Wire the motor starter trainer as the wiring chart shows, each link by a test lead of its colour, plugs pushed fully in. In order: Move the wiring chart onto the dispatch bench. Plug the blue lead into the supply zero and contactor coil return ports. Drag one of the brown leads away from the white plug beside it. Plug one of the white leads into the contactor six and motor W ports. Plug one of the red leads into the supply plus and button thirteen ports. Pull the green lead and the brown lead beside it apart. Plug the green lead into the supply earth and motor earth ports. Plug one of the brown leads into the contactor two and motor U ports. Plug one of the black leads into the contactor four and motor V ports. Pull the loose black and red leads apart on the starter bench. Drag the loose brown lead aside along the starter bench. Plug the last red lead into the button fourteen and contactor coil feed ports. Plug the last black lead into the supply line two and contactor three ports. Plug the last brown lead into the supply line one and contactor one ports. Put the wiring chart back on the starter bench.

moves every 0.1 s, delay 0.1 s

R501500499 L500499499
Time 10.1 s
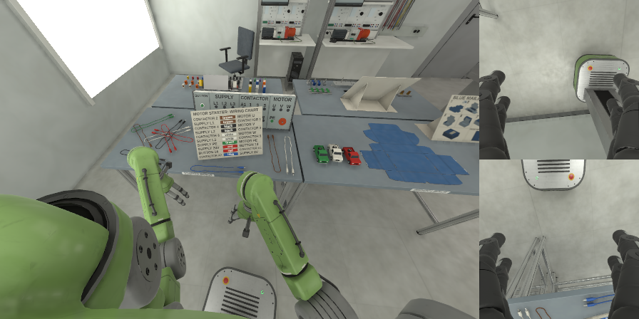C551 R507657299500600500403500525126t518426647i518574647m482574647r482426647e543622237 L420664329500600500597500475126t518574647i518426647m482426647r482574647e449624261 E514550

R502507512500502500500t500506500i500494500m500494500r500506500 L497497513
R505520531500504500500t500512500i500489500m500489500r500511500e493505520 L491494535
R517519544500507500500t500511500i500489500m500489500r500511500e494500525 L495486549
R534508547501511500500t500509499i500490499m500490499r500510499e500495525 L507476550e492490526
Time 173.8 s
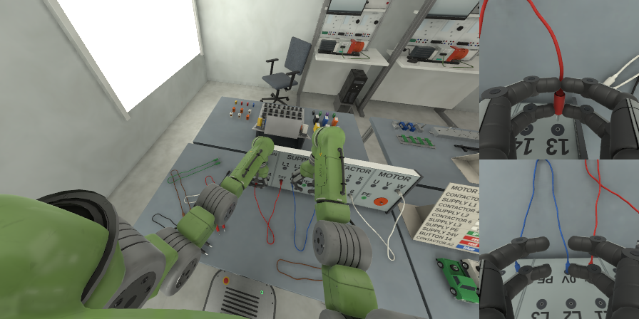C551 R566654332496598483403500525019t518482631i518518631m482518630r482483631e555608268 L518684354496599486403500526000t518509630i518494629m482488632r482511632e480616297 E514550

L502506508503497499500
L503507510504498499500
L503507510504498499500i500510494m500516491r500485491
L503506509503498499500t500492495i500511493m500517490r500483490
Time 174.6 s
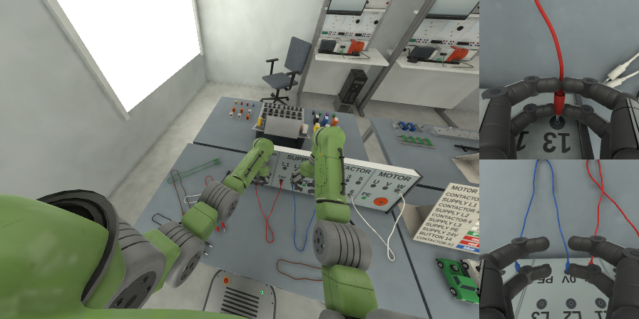C551 R566654332496598483403500525019t518482631i518518631m482518630r482483631e555608268 L521689361498600493402500521000t518509630i518494629m482488632r482511632e482617300 E514550

L500499504
L501497505i500509495m500515492
L501496505m500514492
L501495507500500500500i500510494m500515491r500485491
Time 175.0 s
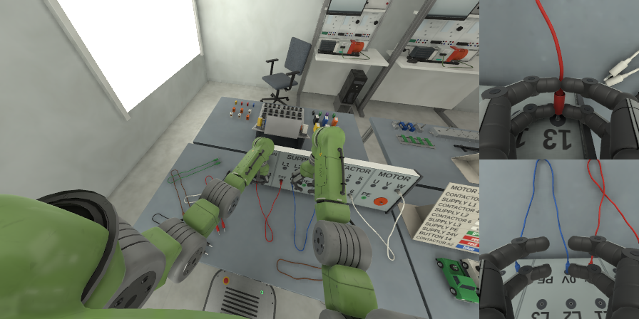C551 R566654332496598483403500525019t518482631i518518631m482518630r482483631e555608268 L521689363498600493402500521000t518509630i518494629m482488632r482511632e483616302 E514550

L502494508t500492495i500511494m500517490r500483490
Li500512493m500518489r500482489
hold
hold
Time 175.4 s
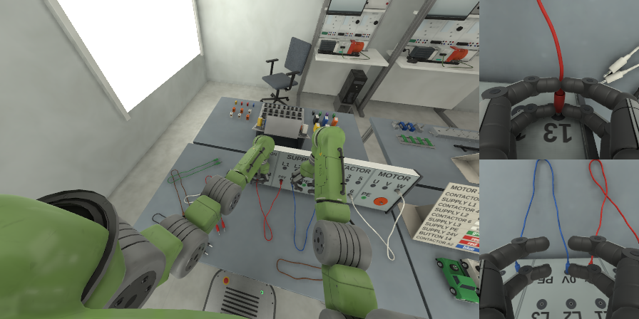C551 R566654333496598483403500525019t518482631i518518631m482518630r482483631e555608269 L522689365498600492402500521000t518509630i518494629m482489632r482511632e484614304 E514550

L499500499500500500500
hold
hold
L500499500
L499499499
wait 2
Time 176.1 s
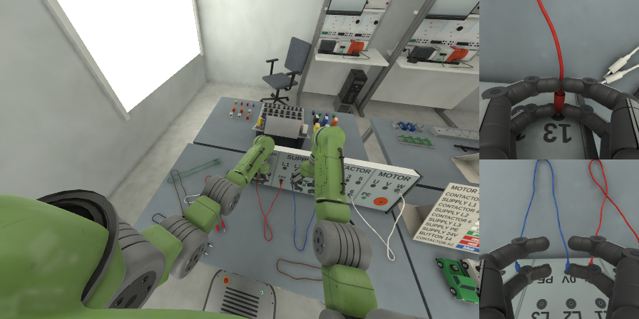C551 R566654332496598483403500525019t518482631i518518631m482518630r482483631e555608268 L521689364498600492402499521000t518509630i518494629m482489632r482511632e483614304 E514550

hold
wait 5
L500499500t500493495i500511493m500517489r500484489
L501497502t500499498i500503498m500508494r500492494
L501497503501500499500t500507501i500492501m500498498r500503498
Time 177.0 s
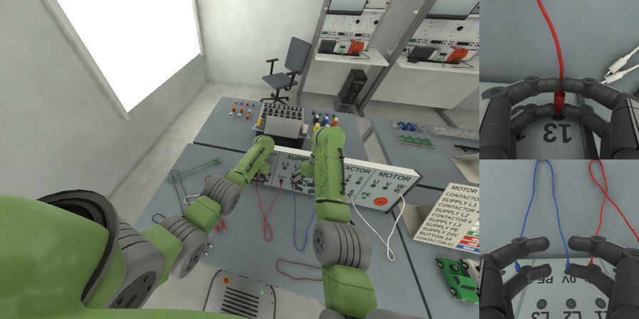C551 R566654332496598483403500525019t518482631i518518631m482518630r482483631e555608268 L521688364498600492402499521000t518509630i518494629m482489632r482511632e483614304 E514550

Lt500510502i500488502m500493499r500507499
L500498502t500509502i500487502m500492499r500508499
Lt500504500i500493501m500494500r500508500
Lm500498500r500507500
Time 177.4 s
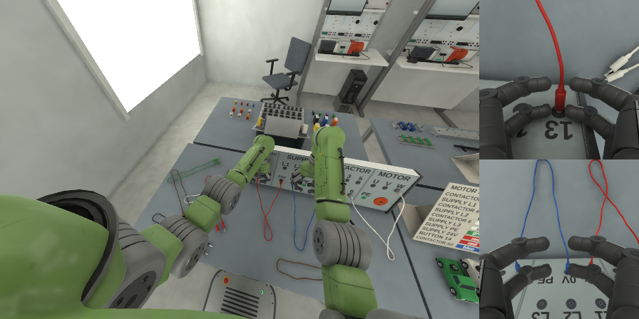C551 R566654332496598483403500525019t518482631i518518631m482518630r482483631e555608269 L522688365499600493402500520020t518519632i518482631m482482631r482515630e483614304 E514550

Lr500506501
L498497500
L497492499r500505502
L497492497499502500500
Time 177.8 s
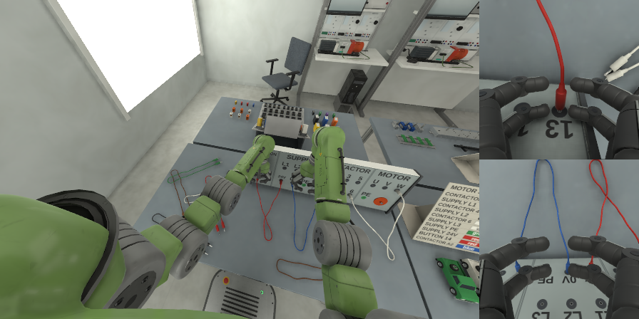C551 R566654332496598483403500525019t518482631i518518631m482518630r482483631e555608268 L522687365498600493402500520022t518519631i518481631m482481631r482520630e483614304 E514550

L497496495495504501500
L498502493494504501500r500498500
L499504495r500496500
L498505497499501500500
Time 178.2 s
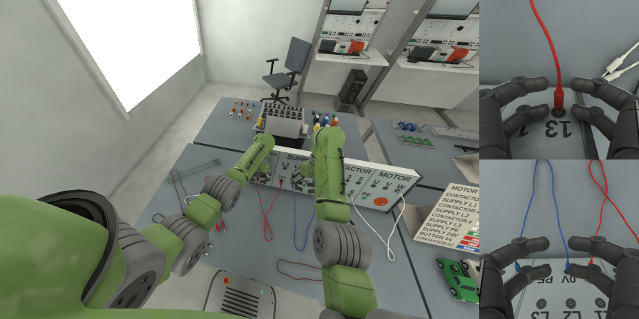C551 R566654332496598483403500525019t518482631i518518631m482518630r482483631e555608268 L521687363497599488403500525022t518519631i518481631m482481631r482521631e484612305 E514550

hold
L499499499
hold
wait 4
L498500499
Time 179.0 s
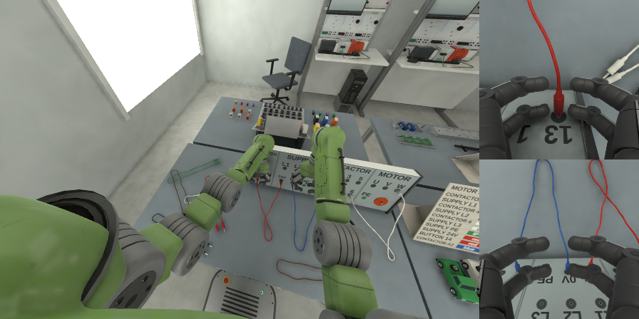C551 R566654332496598483403500525019t518482631i518518631m482518630r482483631e555608268 L521688363497599487403501525022t518519631i518481631m482481631r482519631e484613305 E514550

hold
L499499499
hold
Lt500498500i500503500m500502500r500497500
L499500496499500501500t500495500i500505500m500505500r500494500
